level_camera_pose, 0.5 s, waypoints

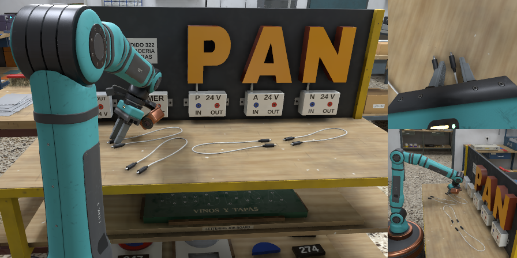R -252 425 978, -44 85 -29, -55 0 84, 33. Camera 440, 0 37 93, 100 -1 0
R437606495456585471445500584033

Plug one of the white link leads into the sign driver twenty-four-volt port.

R437606495456585471445500584002
